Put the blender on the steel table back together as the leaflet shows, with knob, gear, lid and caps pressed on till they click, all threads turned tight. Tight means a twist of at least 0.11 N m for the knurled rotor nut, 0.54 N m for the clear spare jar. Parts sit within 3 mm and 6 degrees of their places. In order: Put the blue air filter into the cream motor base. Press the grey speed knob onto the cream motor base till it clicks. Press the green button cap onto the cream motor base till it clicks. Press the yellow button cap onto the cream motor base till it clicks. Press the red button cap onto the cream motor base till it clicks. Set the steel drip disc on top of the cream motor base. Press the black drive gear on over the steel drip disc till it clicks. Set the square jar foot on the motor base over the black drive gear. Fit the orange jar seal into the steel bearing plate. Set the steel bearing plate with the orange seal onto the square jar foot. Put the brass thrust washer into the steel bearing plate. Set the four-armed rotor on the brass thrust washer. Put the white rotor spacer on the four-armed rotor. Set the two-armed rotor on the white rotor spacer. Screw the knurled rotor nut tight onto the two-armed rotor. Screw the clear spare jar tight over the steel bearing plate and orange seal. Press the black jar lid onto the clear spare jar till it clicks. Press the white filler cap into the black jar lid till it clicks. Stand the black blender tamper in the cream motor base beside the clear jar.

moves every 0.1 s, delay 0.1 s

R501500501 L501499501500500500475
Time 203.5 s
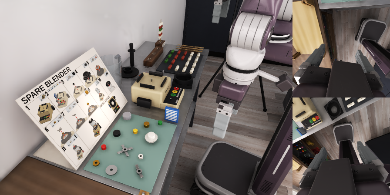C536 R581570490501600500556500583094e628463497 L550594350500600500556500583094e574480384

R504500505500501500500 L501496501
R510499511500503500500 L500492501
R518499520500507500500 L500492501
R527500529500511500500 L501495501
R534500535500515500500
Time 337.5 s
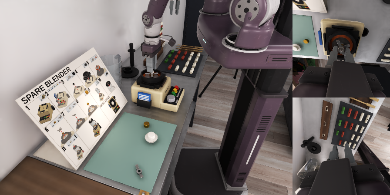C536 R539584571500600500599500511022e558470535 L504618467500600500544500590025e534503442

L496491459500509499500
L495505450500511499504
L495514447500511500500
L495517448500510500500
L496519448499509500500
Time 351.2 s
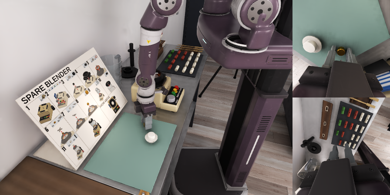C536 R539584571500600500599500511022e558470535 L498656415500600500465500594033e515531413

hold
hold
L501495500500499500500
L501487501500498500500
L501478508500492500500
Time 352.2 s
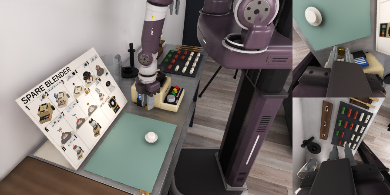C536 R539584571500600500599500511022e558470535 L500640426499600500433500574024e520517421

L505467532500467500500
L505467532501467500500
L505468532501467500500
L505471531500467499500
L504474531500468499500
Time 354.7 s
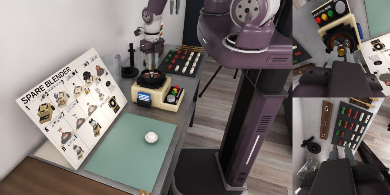C536 R539584571500600500599500511022e558470535 L505616467500600500419500442024e534501441

hold
L501503499500512500500
L501503499500525500500
L501503499500539500500
Re500500501 L501503499500550500500e502504499
L501503499500554500500
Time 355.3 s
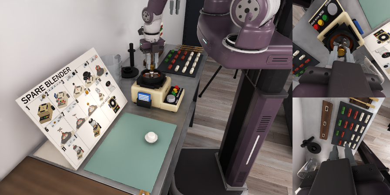C536 R539584571500600500599500511022e558470535 L505616467500600500404500473024e534501441

L501503499500555500500
L501503499500556500500
L501503499500556499500
L502503499500556499500
L502503499500555499500
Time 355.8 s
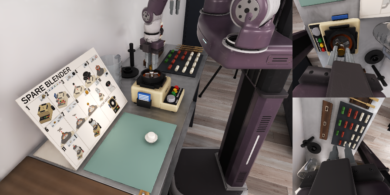C536 R539584571500600500599500511022e558470535 L504616467500600500427500569024e534501441

L502503499500555499500
L502503499500556499500
L502503498500556499500
L502503498500556499500
L502503498500556499500
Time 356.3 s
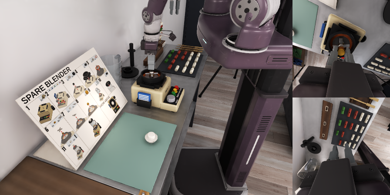C536 R539584571500600500599500511022e558470535 L504616467500600500523500597024e534501441

Re500500501 L502503498500555499500e501504499
L502503498500555499500
L502503498500556499500
L502503498500556499500
L502503498500556499500
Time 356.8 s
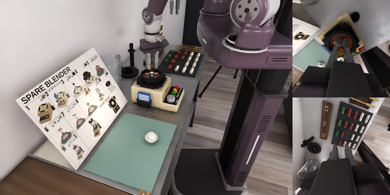C536 R539584571500600500599500511022e558470535 L504616468499600500595500530024e534501441

L501503498500555499500
L501503498500555499500
L501503498500556499500
L501503498500556499500
L501503498500555500500
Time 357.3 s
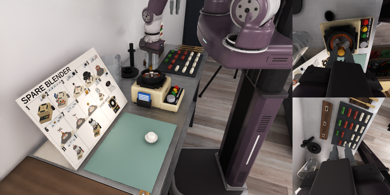C536 R539584571500600500599500511022e558470535 L505616468500600500574501433024e534501441

L501502498500555500500
L501502498500556500500
L501502498500554500500
Re500500501 L501501498500544500500e501504499
L501500498500532500500
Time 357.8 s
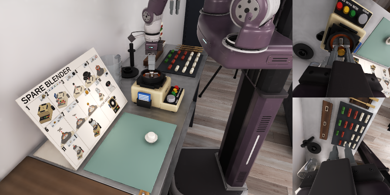C536 R539584571500600500599500511022e558470535 L505616467500600500480500402024e534501441

L501500499500518500500
hold
hold
L501500499500500500510
hold
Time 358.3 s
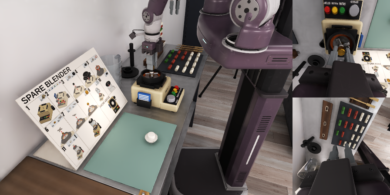C536 R539584571500600500599500511022e558469535 L505616467500600500452500412024e535501441

hold
L500499499
L500499499500498500500
L501499499500488500500
L501499499500476500500
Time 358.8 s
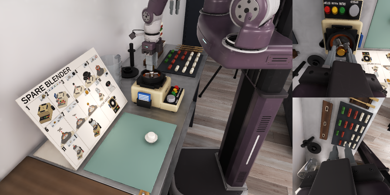C536 R539584571500600500599500511022e558469535 L505616467500600500453500412034e534501441

L501499499500462500500
L501500499500451500500
L500500499500446500500
L500499499499445500500
L501499499499445500500
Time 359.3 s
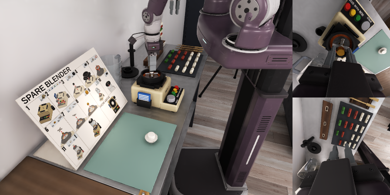C536 R539584571500600500599500511022e558469535 L505616467500600500526500403034e534501441

L501499499500445501500
L501499499500445501500
L501499499500445500500
L501500499500445500500
Re500500501 L501500499500445500500e502503499
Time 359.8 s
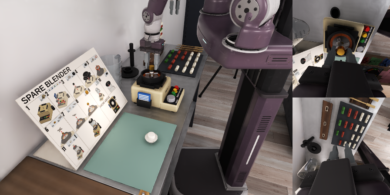C536 R539584571500600500599500511022e558469535 L505616467500600500596500473034e534501441

L501499499500446500500
L500499499500446500500
L500500499500445500500
L501500499500445500500
L501499499500445500500
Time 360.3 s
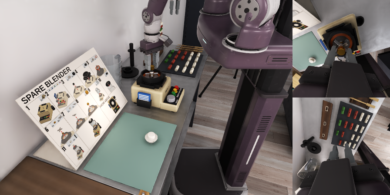C536 R539584571500600500599500511022e558469535 L505616467500600500572500569034e534501441

L501499499500445500500
L501499499500445500500
L501499499500445500500
L500499499499445500500
L500499499499445500500
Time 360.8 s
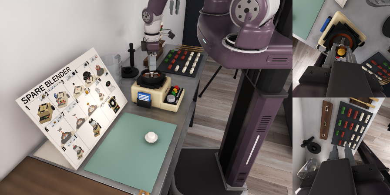C536 R539584571500600500599500511022e558469535 L505616467500600500476500597034e534501441

Re499500501 L501500500500445501500e503502499
L501500499500445501500
L501499499500445501500
L501499499500446500500
L501499499500446500500
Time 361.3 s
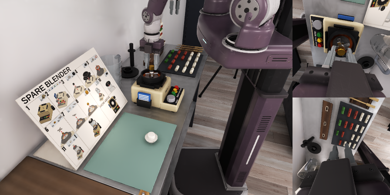C536 R539584571500600500599500511022e558469535 L505616467500600500404500528034e534501441

L501499499500447500500
L500499499500456501500
L500500499500469501500
L501500499500484500500
L501499499500495500467
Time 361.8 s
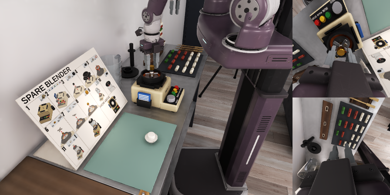C536 R539584571500600500599500511022e558469535 L505616467500600500416500446034e534501441

hold
hold
hold
L501499499500502500500
L501500499500511500500
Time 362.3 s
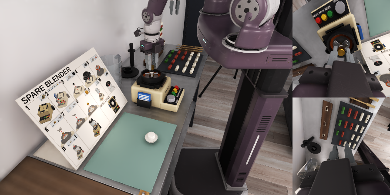C536 R539584571500600500599500511022e558469535 L505616467500600500418500442024e534501441

L501502499500524500500
L501502499500538500500
L501502500501549500500
L501502500501555500500
L501502499500556500500
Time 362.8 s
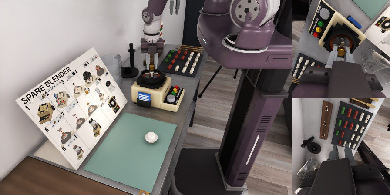C536 R539584571500600500599500511022e558469535 L504616467500600500400500503024e534501441

Re499500500 L501502499500555499500e501504499
L502502499500555499500
L502502499501556499500
L502502498500556499500
L502502498500555500500
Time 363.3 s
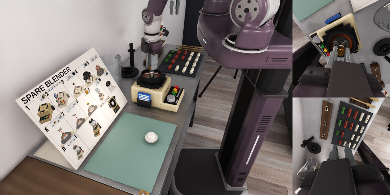C536 R539584571500600500599500511022e558469535 L504616467500600500452500588024e534502441

L502502498500555499500
L502502498500555499500
Re501503498 L502502498500556500500e499501501
L502502497500556500500
L502502497500555499500
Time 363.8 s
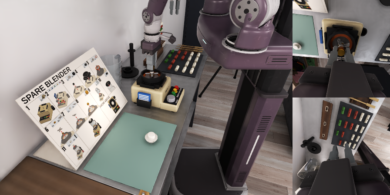C536 R539584571500600500599500511022e558470535 L504616468499600500552500586024e534501442

L501502498500555499500
L501502498500556499500
Re500500502 L501502498500556499500e501504499
L501502498500555499500
L501502498500555500500
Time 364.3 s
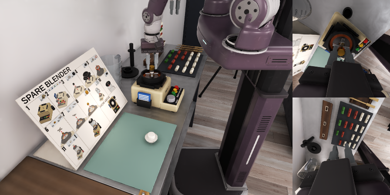C536 R539584571500600500599500511022e558470535 L505616467500600500600500499024e534502441

L501502498500555500500
L500502498500556499500
L500502499500556499500
L500502499500555500500
L500502499500555500500
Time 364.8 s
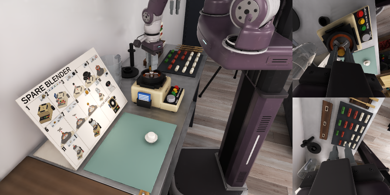C536 R539584571500600500599500511022e558470535 L505616467500600500550500413024e534502441

L501502499500555499500
L501502499500554499500
L501501499500544500500
L501500499500532500500
L501499499500518500500
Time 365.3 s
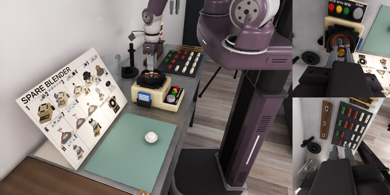C536 R539584571500600500599500511022e558470535 L505616467500600500461500408024e534501441

hold
hold
hold
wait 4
L501499499500500500510
L501499499500500500509
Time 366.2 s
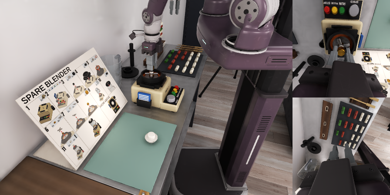C536 R539584571500600500599500511022e558470535 L505616467500600500452500412024e534501441

hold
hold
L501500499500494500500
L501500499500483500500
L501499499500469500500
